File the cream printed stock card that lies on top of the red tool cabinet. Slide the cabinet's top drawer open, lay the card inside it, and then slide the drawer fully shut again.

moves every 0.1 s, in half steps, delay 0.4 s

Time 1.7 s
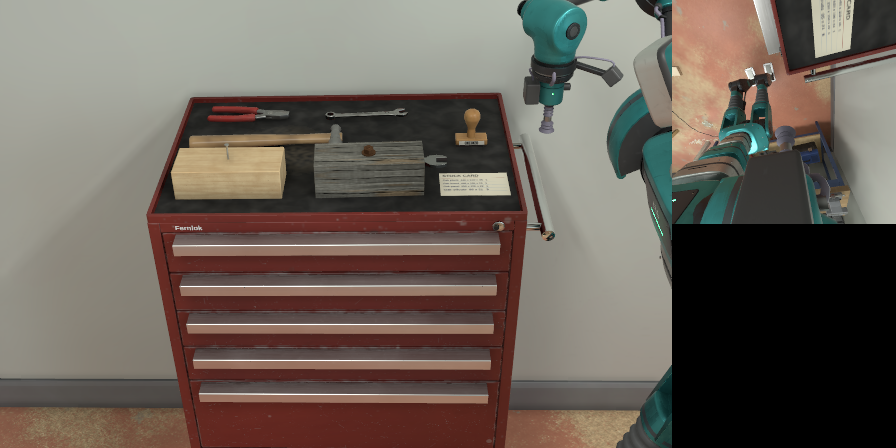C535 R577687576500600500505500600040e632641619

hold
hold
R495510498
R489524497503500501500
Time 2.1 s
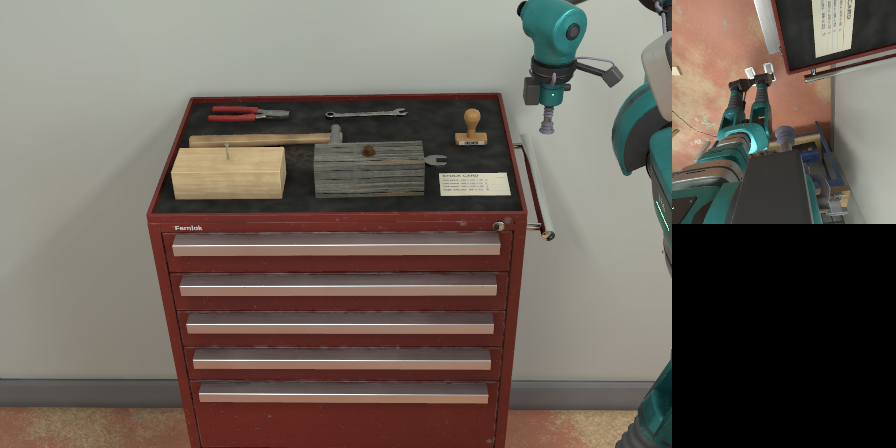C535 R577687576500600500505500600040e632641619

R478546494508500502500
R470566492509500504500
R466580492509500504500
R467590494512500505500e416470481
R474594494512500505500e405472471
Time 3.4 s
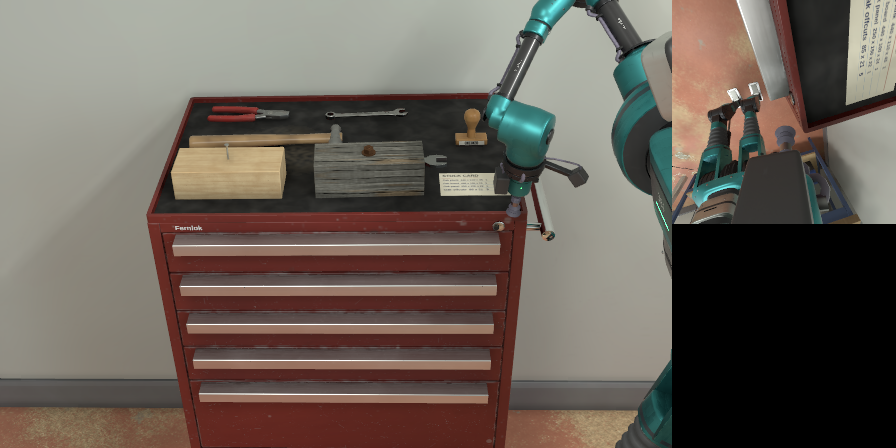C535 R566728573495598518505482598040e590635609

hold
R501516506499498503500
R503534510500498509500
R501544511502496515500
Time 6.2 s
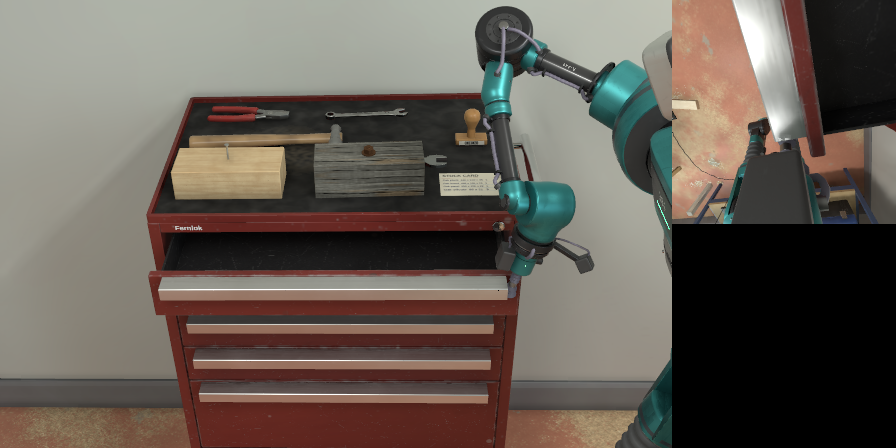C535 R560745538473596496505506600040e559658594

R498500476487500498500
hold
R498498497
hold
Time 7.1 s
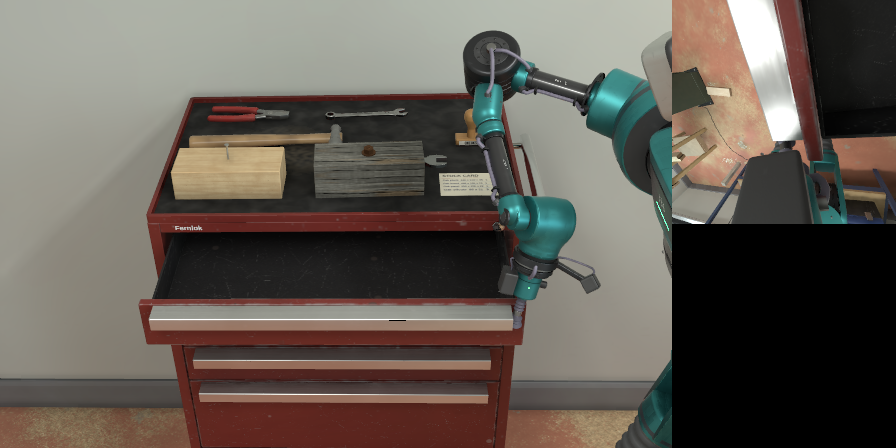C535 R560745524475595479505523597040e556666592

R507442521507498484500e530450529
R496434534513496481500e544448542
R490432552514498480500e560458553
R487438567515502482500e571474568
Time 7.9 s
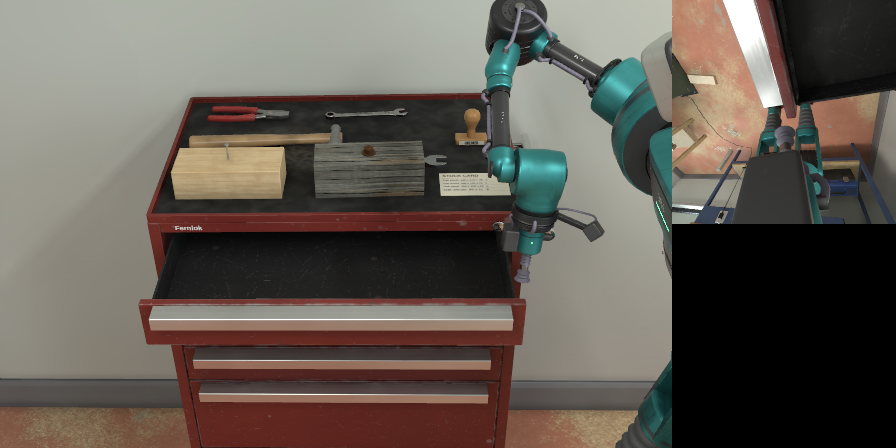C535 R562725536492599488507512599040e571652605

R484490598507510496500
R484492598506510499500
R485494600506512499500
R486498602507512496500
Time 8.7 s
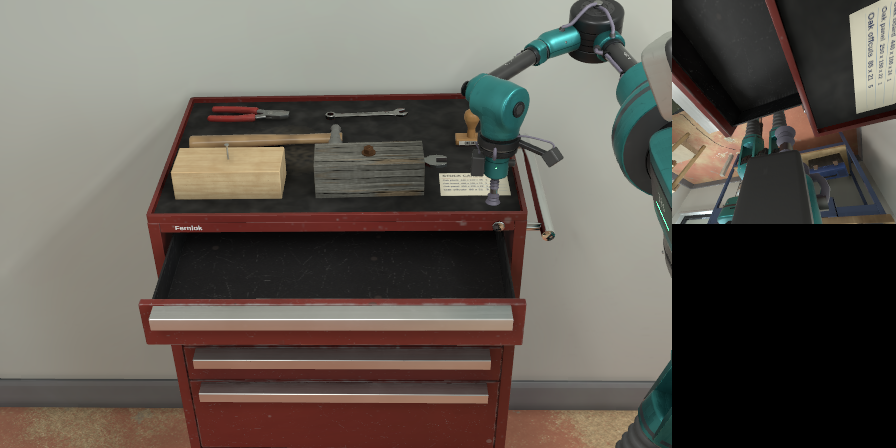C535 R556719579498600495522506597040e610669628

R495502560
R496502537504504500500
R498502517
hold
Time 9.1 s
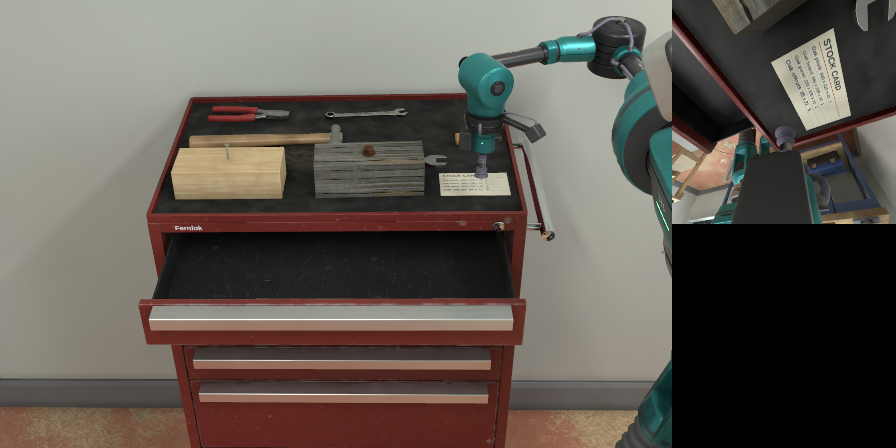C535 R555719599499600498529502596040e618677629

hold
hold
R498510505
R500522512
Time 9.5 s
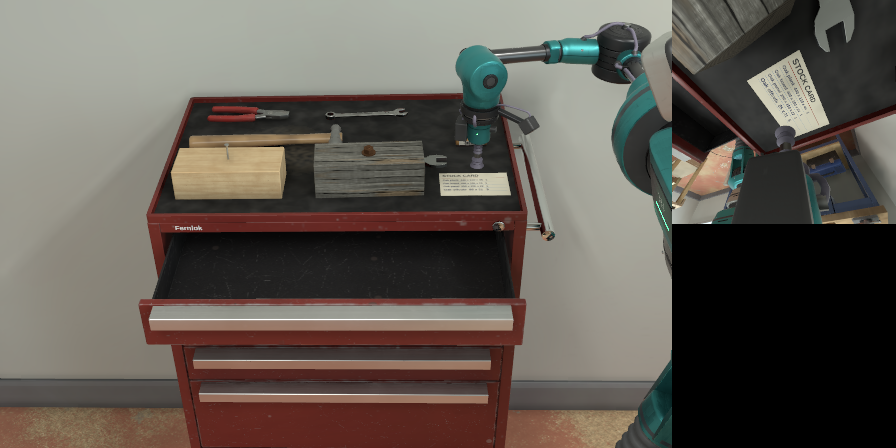C535 R554719604499600500530500595040e620678629

R500534516
R499542519
R501540513
R500534504
R499528503
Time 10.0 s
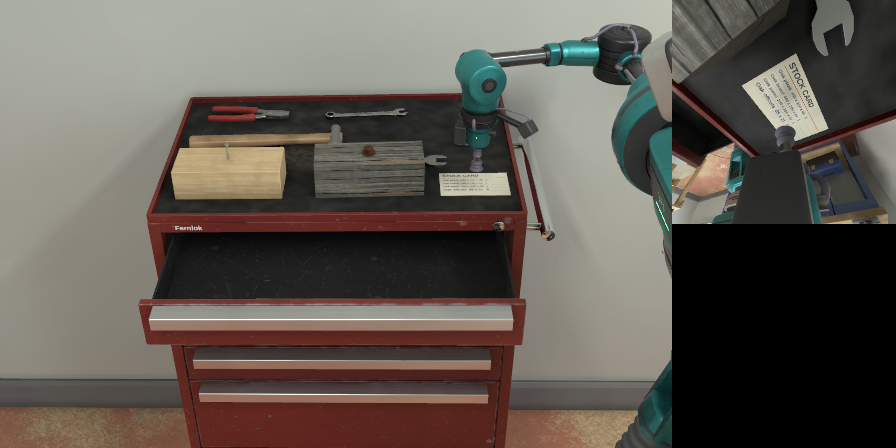C535 R554724606499600500531500595040e621679628

R498522501
R500514500
hold
hold
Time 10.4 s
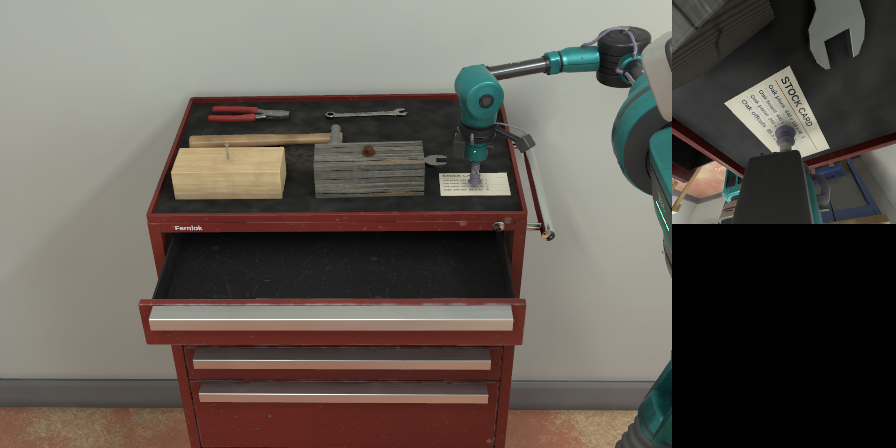C535 R554732608500600500531500595040e621680628

R502502499499500498460
hold
hold
hold
hold
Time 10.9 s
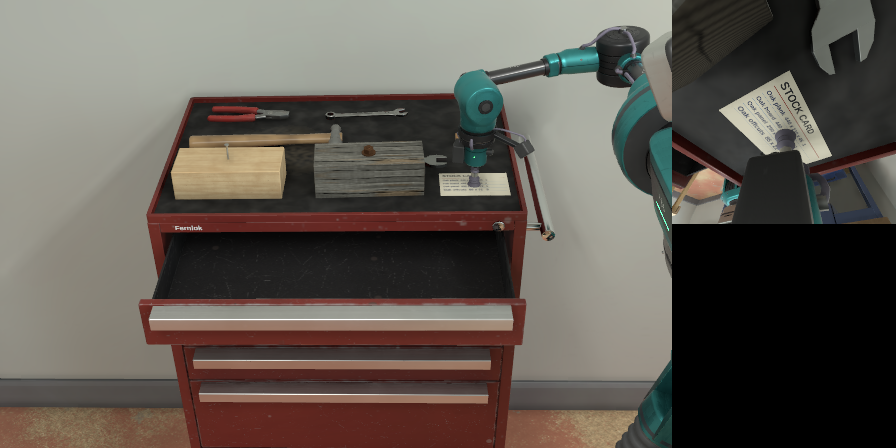C535 R554733608499600500531500595040e621680628

hold
hold
hold
R500500500
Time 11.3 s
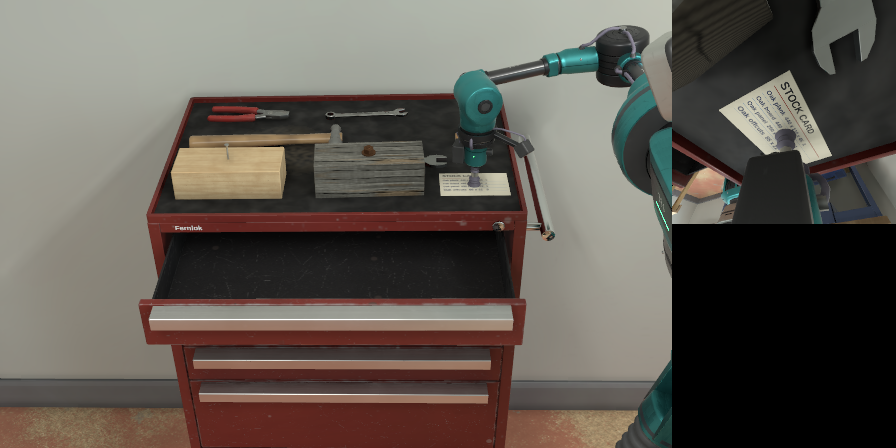C535 R554733608500600500531500595000e620680628

R500492500
R500480500
R500462496
R498450488
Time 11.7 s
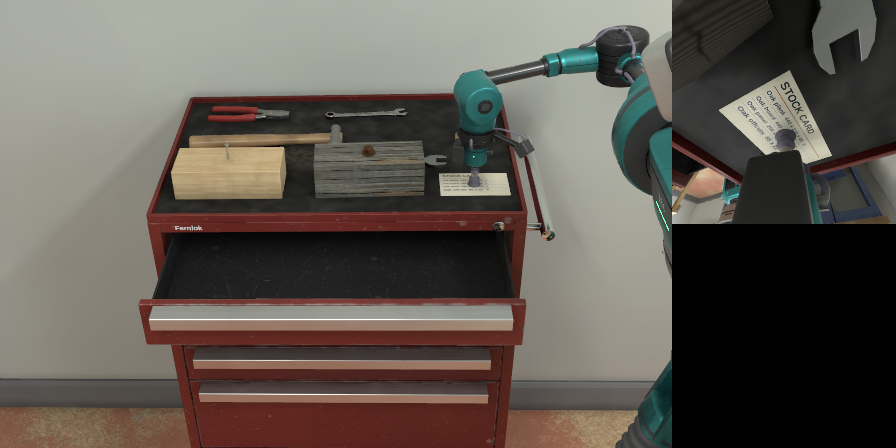C535 R554733608500600500531500595000e620680628

R497456470
R493468451
R489482431
R486494418e448456493
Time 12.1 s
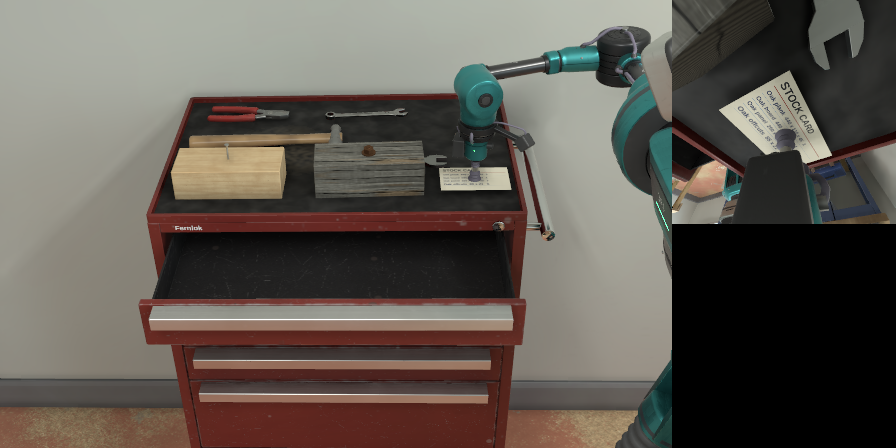C535 R554727607500600500531500595000e620680628

R488500422e448464490
R492502433
R494500453
R496502472
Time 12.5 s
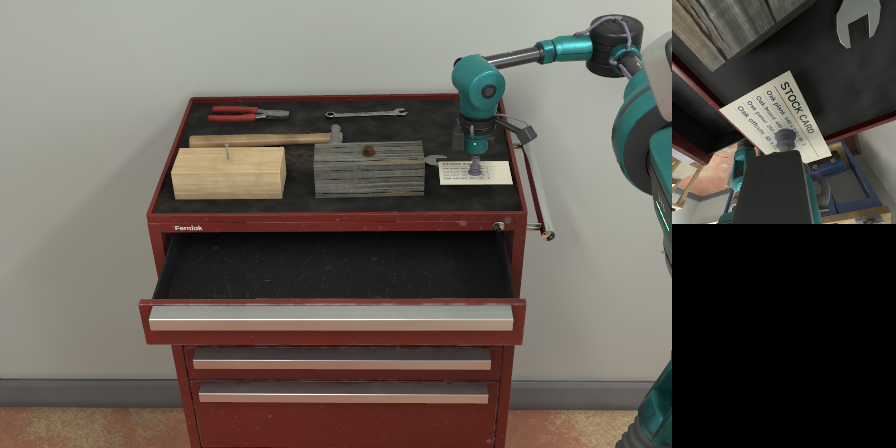C535 R552721594500600501531499595000e611671628

R498500488
hold
hold
hold
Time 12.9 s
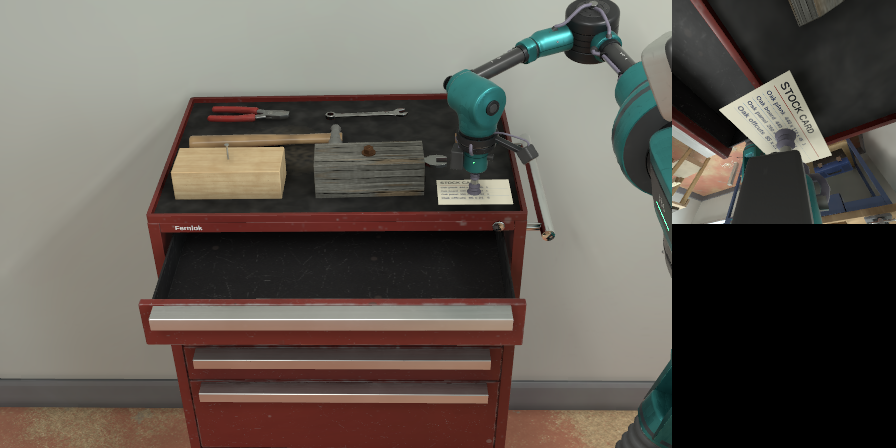C535 R550721582500600500531500595000e603665626

R492500493
R480502481
R465504462
R451504445
R442512438
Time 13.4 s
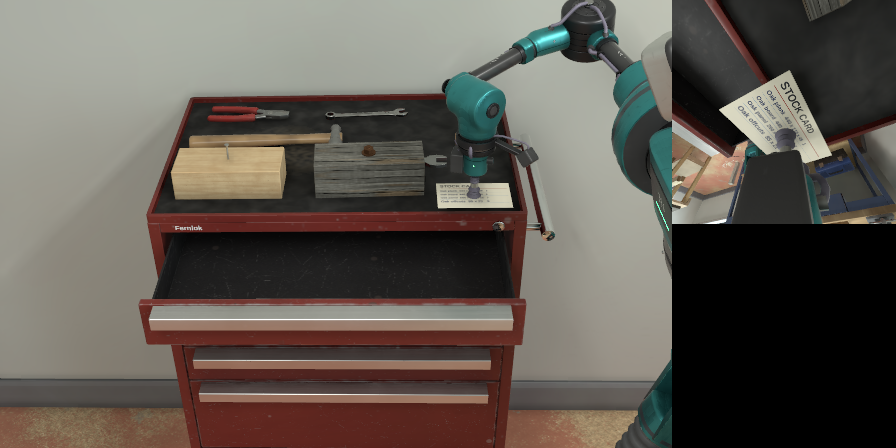C535 R550721580500600500531500595000e601664625

R444526442
R459550456
R476572474e448510465
R491588492
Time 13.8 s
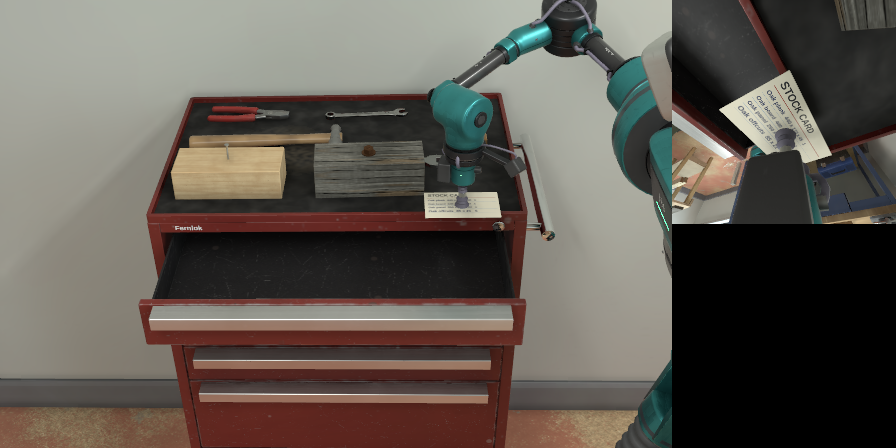C535 R541722571501600500531499595000e585657618

R499596498e469524481
R501590502e468524476
R501576502
R501558502
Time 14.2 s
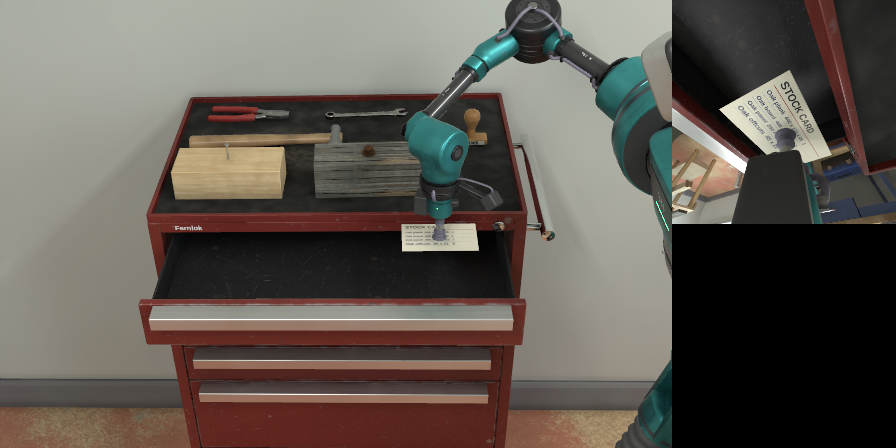C535 R533735563500600500531500595000e573659610

R500544500
R500532500
R500524500500500500530
R500514500
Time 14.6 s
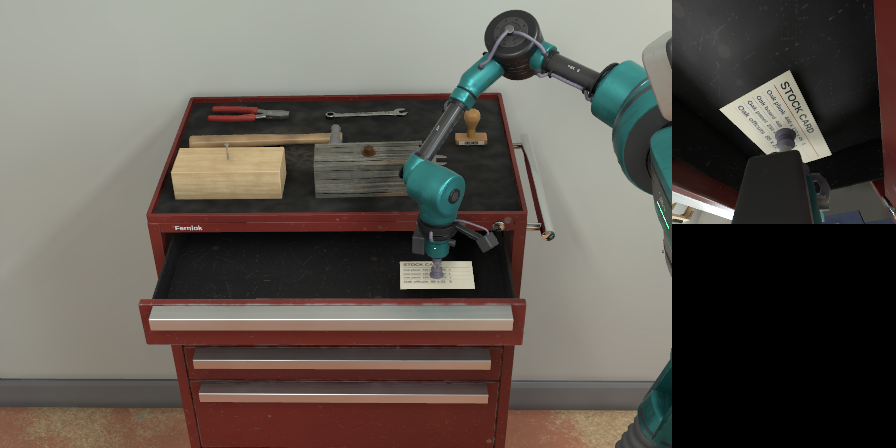C535 R533754563500600500531500595000e567665605

hold
hold
hold
hold
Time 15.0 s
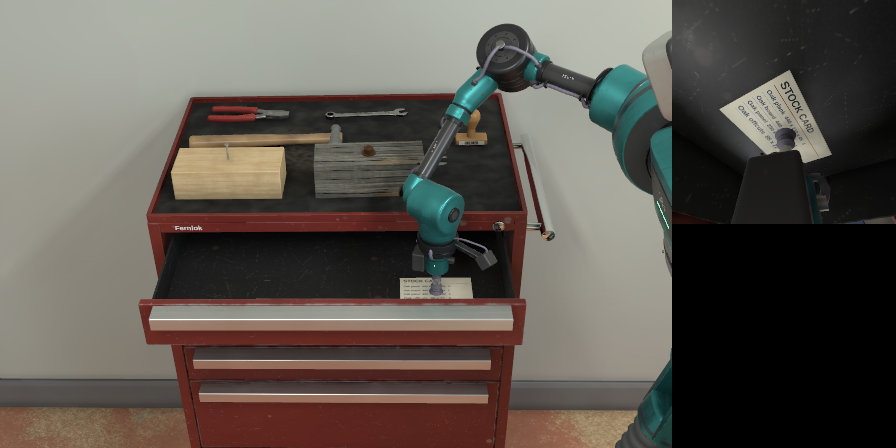C535 R533760563500600500531500595000e565668604

hold
hold
R500490500
R500476500
R500454500
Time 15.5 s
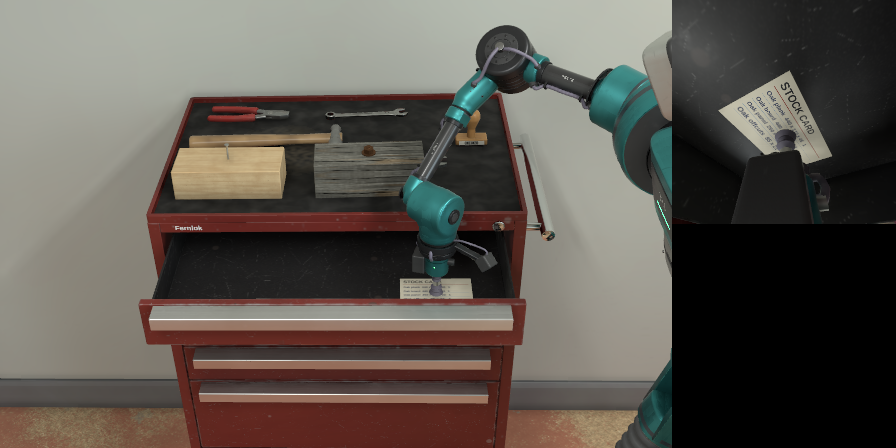C535 R533761563500600500531500595040e565668604

R501432497
R502418495
R501412490
R507414475500500500500e520460507
R516424459
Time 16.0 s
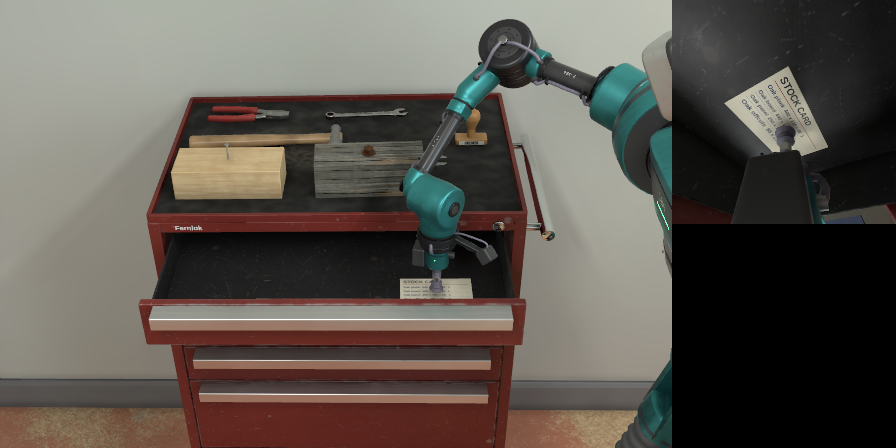C535 R533753563500600500531500595040e568662606

R523448439496500500500
R529472422491500500500
R533492415488500500500
R532502413488500500500
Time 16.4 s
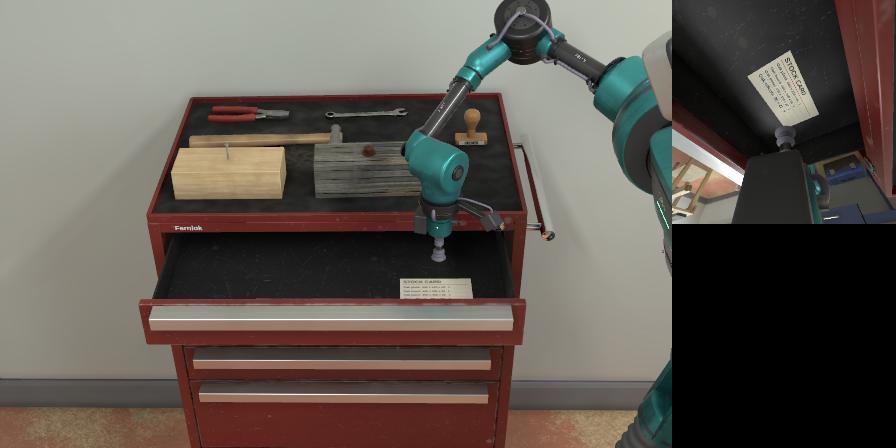C535 R534734558500600500531501595040e572653607

R531508421490500499500
R528508431491500500500e469504462
R518506451493500499500e478510478
R511502471496500500500e488510491
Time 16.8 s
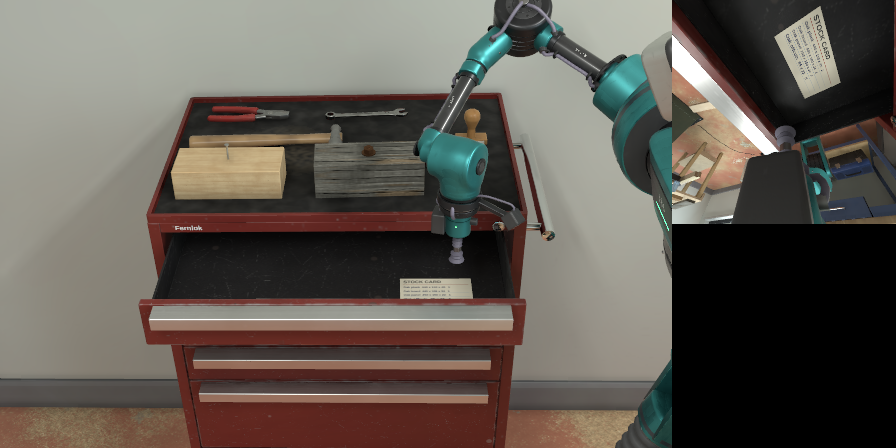C535 R541729541499600493531507595040e566649599

R507500487e495506496
Re499502498
hold
R498502501
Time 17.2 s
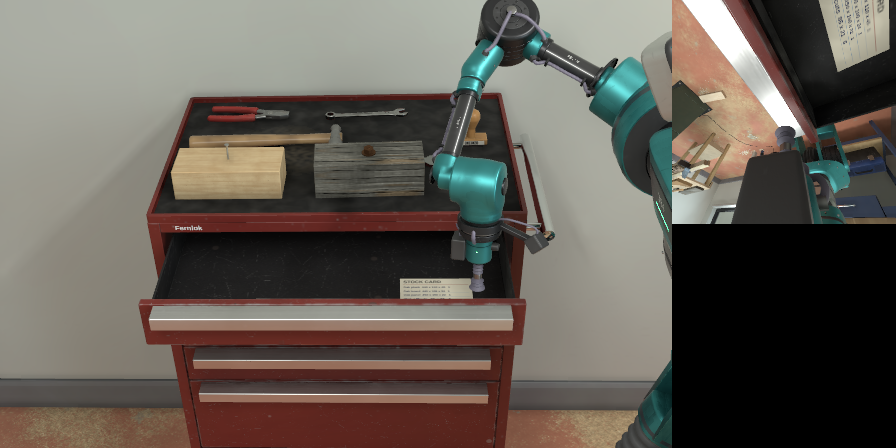C535 R546730528499599488531512594040e561651593

R498502501499500498460
R499508498
R499518498e493516499
R499532498e489530501
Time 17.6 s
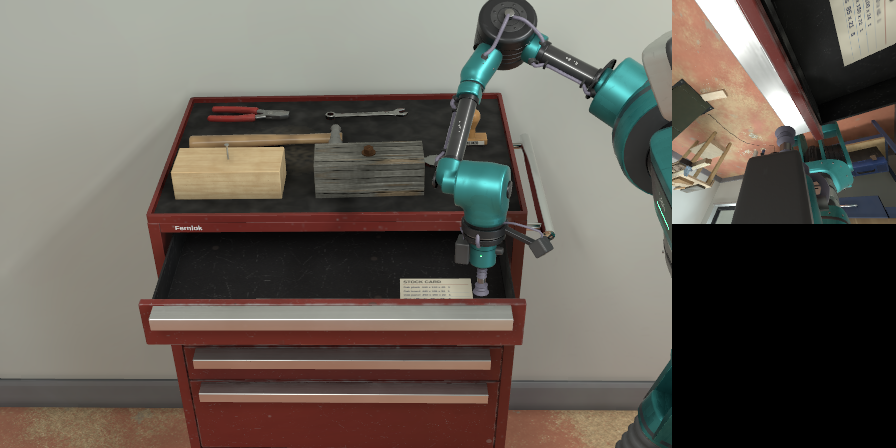C535 R546730527499599488531512594040e560651592

R499540498e488540502
R499538498e489536501
R500534500e493530504
R500526500e496524500
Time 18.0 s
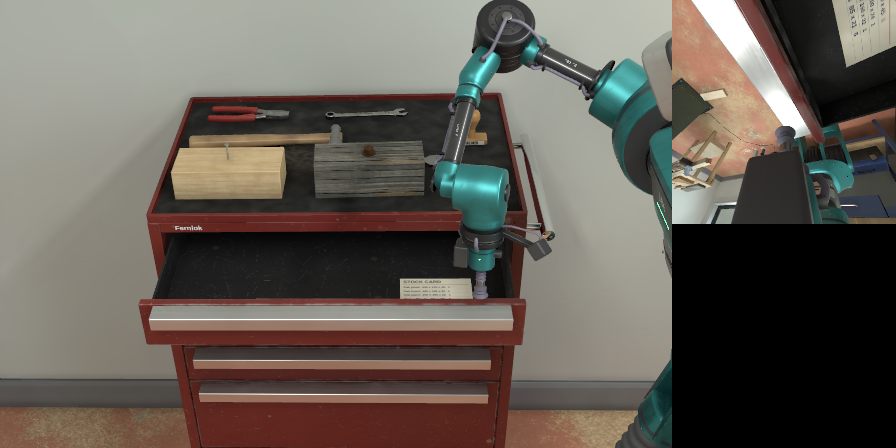C535 R546733527500599487531512594000e559655592

R499520503e497518502
R501518513500498500500
R500516525
R503512542502500499500
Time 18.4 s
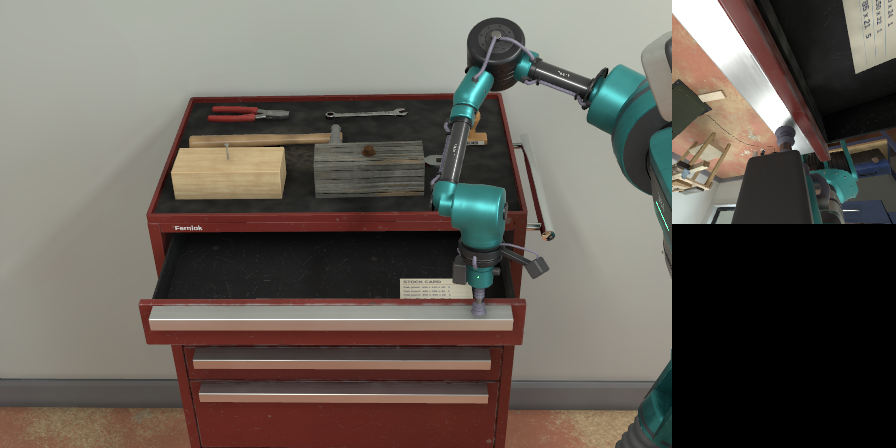C535 R546740526500599487531513594000e557662592

R503510558503500501500
R504510576504500500500
R504508589508500498500
R504508597511502499500e552486551
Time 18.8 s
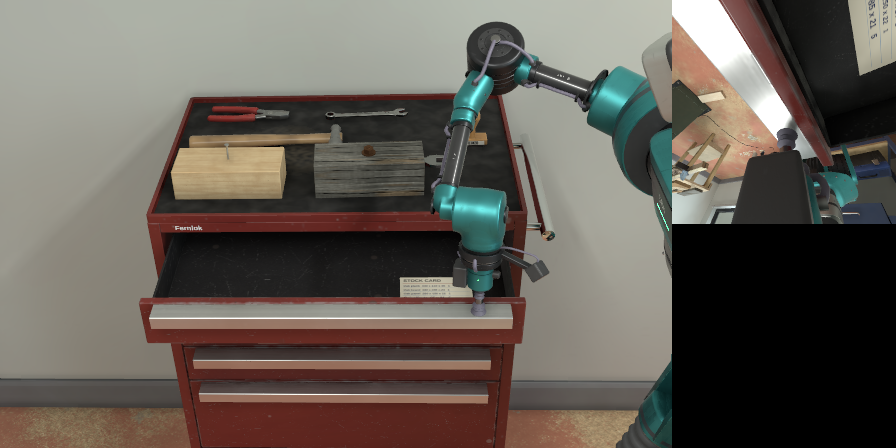C535 R546741528499599488530512595000e559662595

R505506598509502500500e558484550
R505504598509502500500e557482544
R503504595509502500500e555488540
R503502583509502500500e554500539
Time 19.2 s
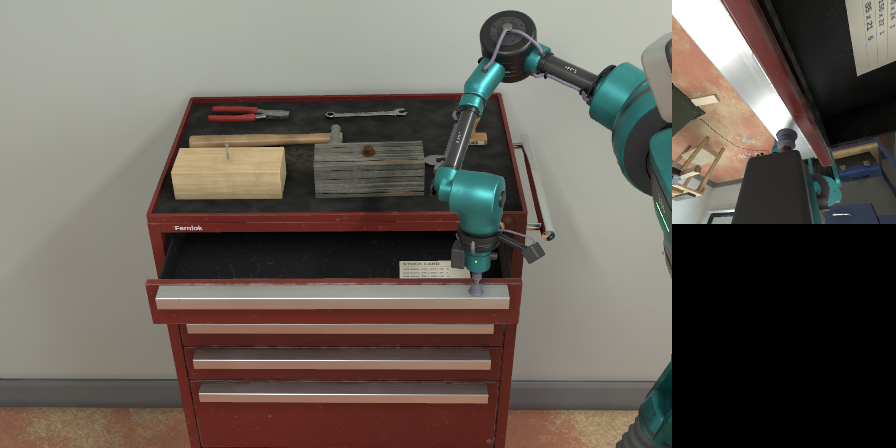C535 R547741544499600492530508595000e569660606

R503502570
R503502554504502500500
R501502543
R501502534
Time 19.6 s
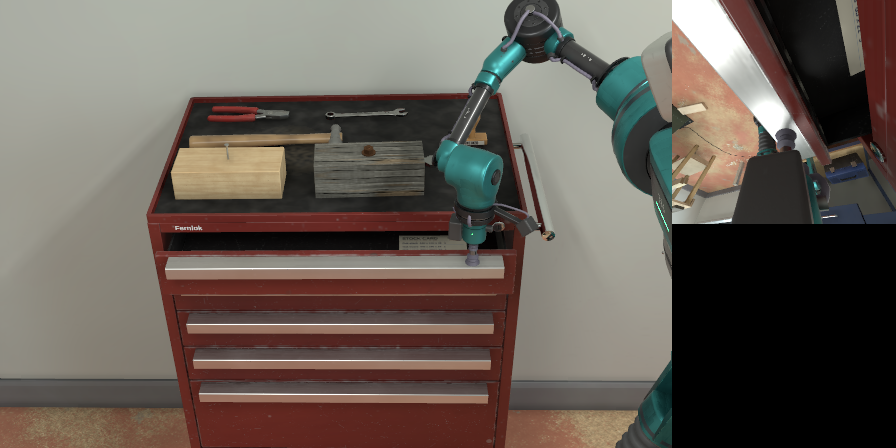C535 R548741563500600498530502595000e581658615

R500502525500500500530
R500502512
R500502504
hold
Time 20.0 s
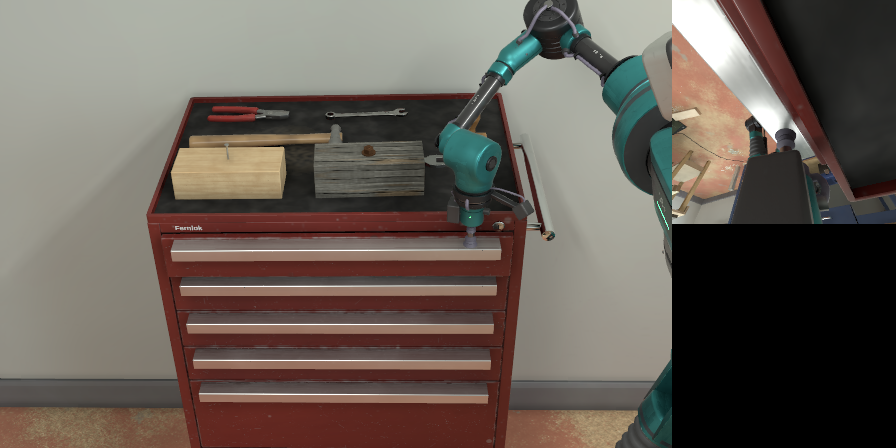C535 R548741574500600500531500595000e589660620

hold
hold
R500488500
R501472497
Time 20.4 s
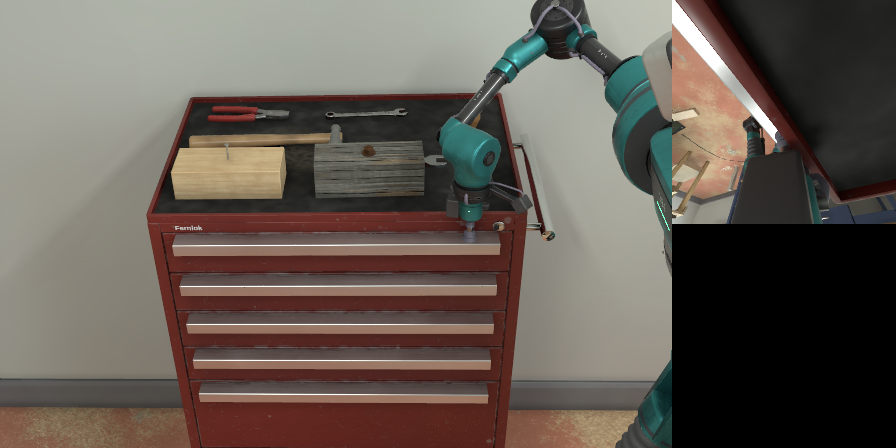C535 R548741576500600500530500595040e590660621

R499448487
R500426475
R499422453
R498426435
